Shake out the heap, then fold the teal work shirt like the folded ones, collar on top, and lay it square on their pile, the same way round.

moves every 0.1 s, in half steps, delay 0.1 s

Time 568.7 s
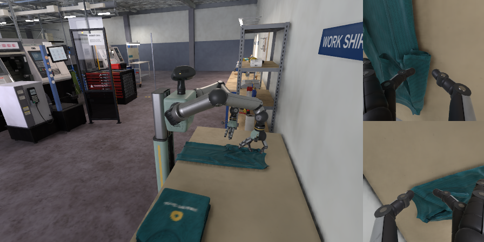C522 R611664519497600501409496542039t500471645i523603629m500528646r477603629e542568502 L596689620483593467543537582035t500527645i523397629m500475647r477400631e587595710

R498500487500482500500 L495504494
R497498495500490500500
L498498499
hold
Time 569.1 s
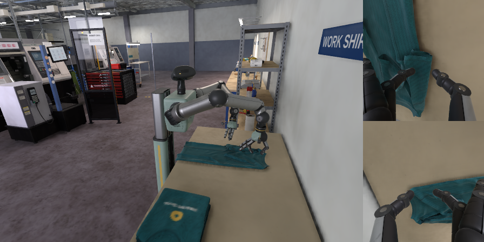C522 R611665517496600501405496531039t500471645i523603629m500528646r477603629e542569501 L595690619483593467543537582035t500527645i523397629m500475647r477400631e588595709

hold
R498498499
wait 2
L499498497
hold
L498500499
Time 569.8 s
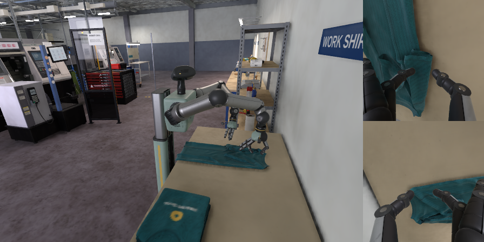C522 R611664517496600501405496531039t500471645i523603629m500528646r477603629e542569501 L595690618483593467543537582035t500527645i523397629m500475647r477400631e588595709

hold
hold
L500504500498500499500t500498500m500502500r500498498
L503514499497500501500t500495499i500501501m500508498r500499499
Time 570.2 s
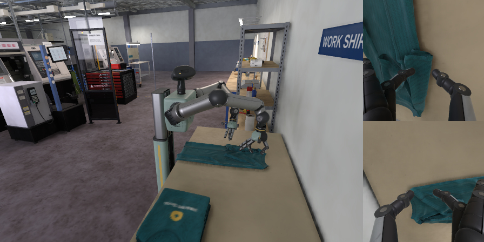C522 R611664517496600501405496531039t500471645i523603629m500528646r477603629e542569501 L595690618483593467543537582035t500527645i523397629m500475647r477400631e588595708

L504522499497500501500t500498500i500500499m500502500r500497498
L505528497497500501500t500496499i500501500m500505499
L505532497497500501500t500499500i500499499m500498501
L504532499497498501500t500500501i500496496
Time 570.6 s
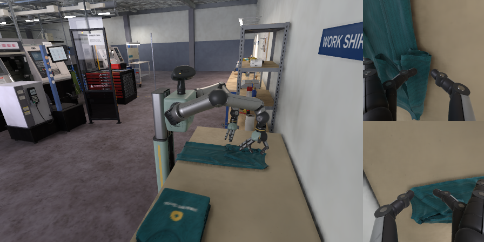C522 R611664517496600501405496531039t500471645i523603629m500528646r477603629e542569501 L597695618482592466543539581028t500525645i523400631m500479646r477399631e589598708

L503524499t500501500i500496496
L503516499498500499500i500496496
L501508498
hold
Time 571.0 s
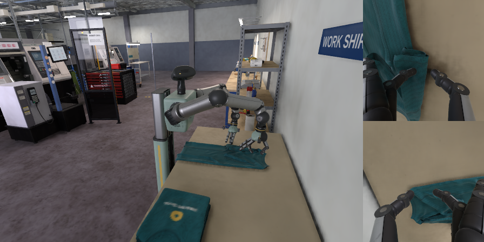C522 R611664517496600501405496531039t500471645i523603629m500528646r477603629e542569501 L598701618481591464542540581029t500525645i523400632m500478647r477397629e590601707

hold
hold
L495500496i500497498m500501500
L494500494499498502500t500495499i500498498m500508498r500501501
L494502492t500485495i500501501m500523491r500505505
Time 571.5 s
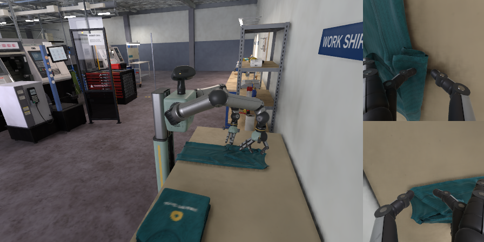C522 R611664517496600501405496531039t500471645i523603629m500528646r477603629e542569501 L598701617481591464542541581029t500525645i523400631m500478647r477397629e590601707

L496502492t500482494i500506505m500527488r500506505
L498498493t500476489m500533481r500506505
L498496493t500475487i500506505m500529481r500506505
L497494495t500477488i500506505m500527483r500506505
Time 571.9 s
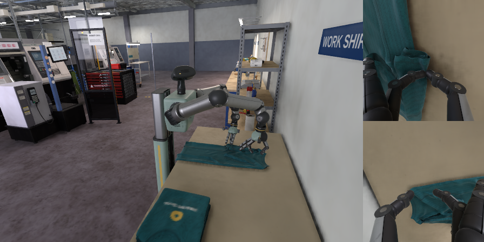C522 R611664517496600501405496531039t500471645i523603629m500528646r477603629e542569501 L597702616481591464541541581000t500513641i523403634m500498639r477403634e590602706

L497492497t500477488i500507505r500507505
L497488495t500476488m500528482
L498488493t500476487m500528481
L495490494t500475486i500503502m500529480r500504502
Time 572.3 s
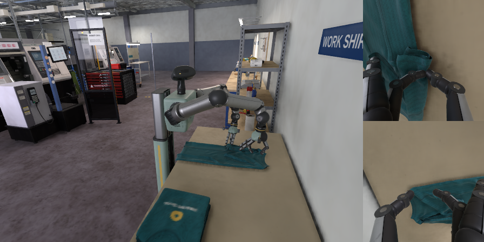C522 R611664517496600501405496531039t500471645i523603629m500528646r477603629e542569501 L597700614481591464541541581000t500512642i523410639m500498641r477411640e591601705

L495492496t500474486i500503502r500504503
L497494497r500505503
Lm500530479
Lt500474485m500531478r500500499
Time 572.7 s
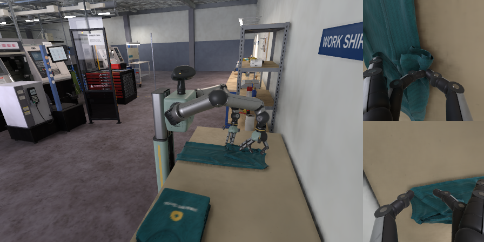C522 R611664517496600501405496531039t500471645i523603629m500528646r477603629e542569501 L597699614481591464541541581000t500512643i523413641m500498641r477414642e591601705

Lr500500499
Lr500501501
Lt500474484m500531477r500505502
hold
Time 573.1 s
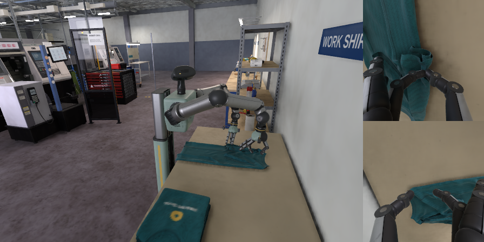C522 R611664517496600501405496531039t500471645i523603629m500528646r477603629e542569501 L597699614481591464541541581000t500511643i523413641m500498642r477416642e591601705

Lr500501500
Lr500503501
L498496499r500502501
L497492497501498498500
L497486495t500475485m500531477
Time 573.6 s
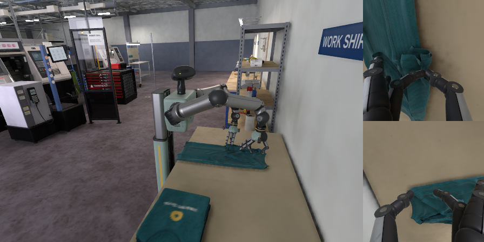C522 R611664517496600501405496531039t500471645i523603629m500528646r477603629e542569501 L597698614481591464541541581000t500510642i523413641m500499641r477421645e591601705

L496478492503496497500
L495472490505494497500
L495470488505494497500e505478483
L495474490505496497500e505478483
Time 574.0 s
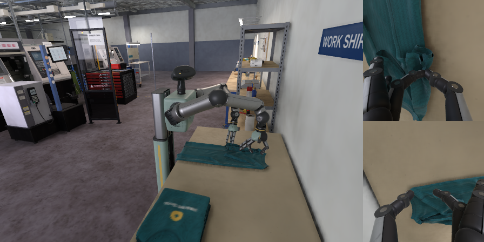C522 R611664517496600501405496531039t500471645i523603629m500528646r477603629e542569501 L597694612484592465540539583000t500510642i523413641m500499642r477422645e591598704

L496480492503496499500
L497486495503496499500
L499492497
L498496499500500500500
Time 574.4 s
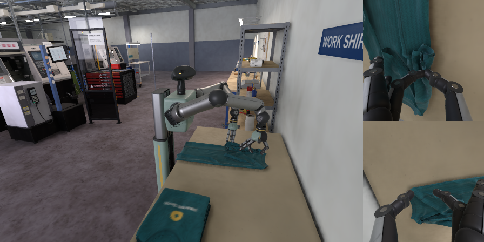C522 R611664517496600501405496531039t500471645i523603629m500528646r477603629e542569501 L596690610486593467537536586000t500510642i523413641m500499642r477422645e592595702

hold
hold
hold
L495492490500496500500
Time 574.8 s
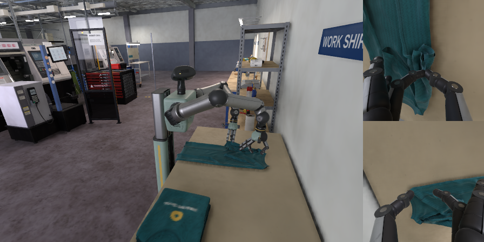C522 R611664517496600501405496531039t500471645i523603629m500528646r477603629e542569501 L596690610486593467537536586000t500510642i523413641m500499642r477422645e592595702

L491484481497492501500
L491476470496486501500
L489470461493480502500
L487474456493478502500
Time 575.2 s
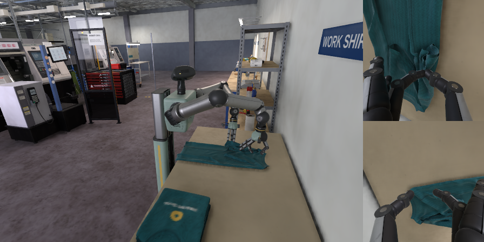C522 R611664517496600501405496531039t500471645i523603629m500528646r477603629e542569501 L595685604489592463528539588000t500509642i523413642m500499642r477422645e592594701

L488480452493478502500
L489484448493478502500e513494466
L491488449496478501500
L494490448494478500500
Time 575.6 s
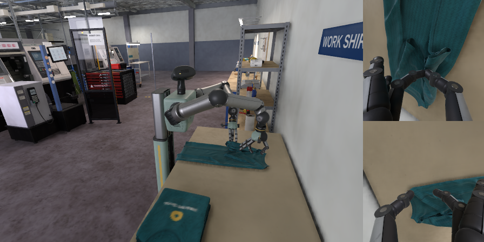C522 R611664517496600501405496531039t500471645i523603629m500528646r477603629e542569501 L593682594493590458514543589000t500509642i523413642m500499642r477422645e594594696

L495492448494478500500
L495494448494476500500
L497496449494476500500
L500498448494478500500
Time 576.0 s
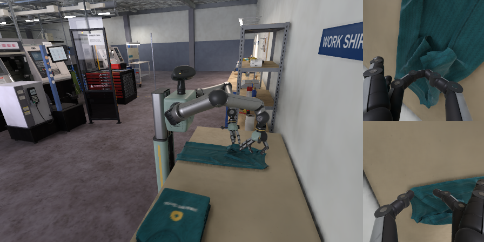C522 R611665517496600501405496531039t500471645i523603629m500528646r477603629e542569501 L593681582501589454498546589000t500509642i523413642m500499642r477422645e597594688

L500502448494480498500
L502506448494480498500e511504447
L503510451494480498500
L502516461494478498500t500475485
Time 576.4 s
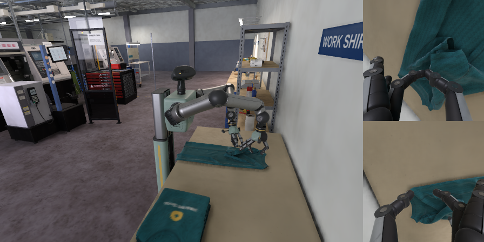C522 R611665517496600501405496531039t500471645i523603629m500528646r477603629e542569501 L594682571509587451484550585000t500509642i523413642m500499642r477422645e600595676

L500526473494478498500
L502528488498484499500t500503503i500484488m500494505r500475484
L498516499t500501503m500496505
Lt500500502m500497504
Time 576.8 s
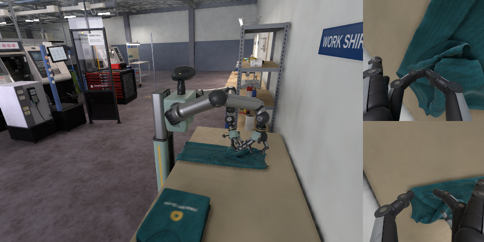C522 R611665516496600501405496531039t500471645i523603629m500528646r477603629e542569501 L595687565516586451473552581000t500511644i523407637m500497644r477410639e602599668

Lt500496501m500500502
Lt500499500m500497501
L502488507502504501500t500503500i500499499m500493500
L507472513508510501500t500507500m500490500
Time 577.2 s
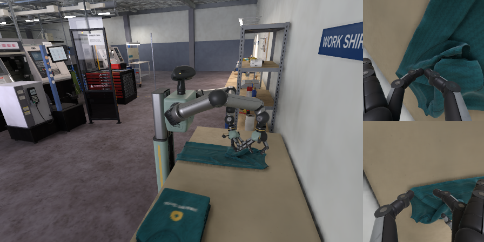C522 R611664517496600501405496531039t500471645i523603629m500528646r477603629e542569501 L595687566516586451473552581000t500510646i523398630m500493647r477398629e602600668

L512452523514516502500t500510500m500489500
L516438530518522504500t500512500m500488500
L519436533520526504500t500513500m500488500
L519442531520526504500t500511500m500489500e487444502
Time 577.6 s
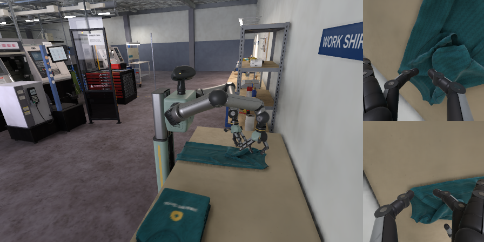C522 R611664517496600501405496531039t500471645i523603629m500528646r477603629e542569501 L598675572507592460487540591025t500522645i523398629m500479647r477397629e600589671

L520456529518528502500e488454492
L517472524515530499500
L516484522509530497500
L517488524506530495500
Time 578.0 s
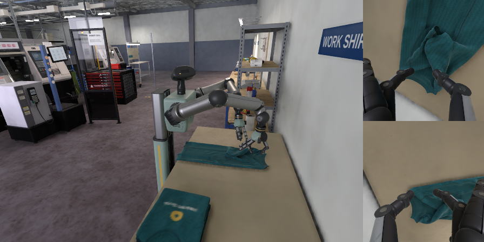C522 R611665516496600501405496531039t500471645i523603629m500528646r477603629e542569501 L602669577500595469505531595039t500529646i523397629m500472647r477397629e598582671

L517488524504532495500
L516488524504534495500
L516488522503532497500
L518490523503532497500
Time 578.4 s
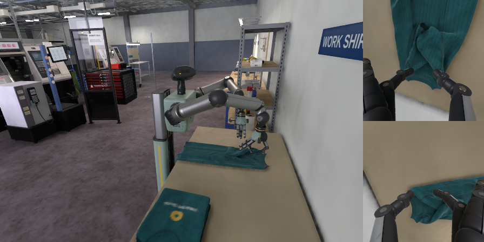C522 R611664517496600501405496531039t500471645i523603629m500528646r477603629e542569501 L607666583495596473532527591039t500529646i523397629m500472647r477397629e597579674

L518490523504532495500
L517490520504532495500e494482494
L515490519504532495500e492480491
L515492519504532495500
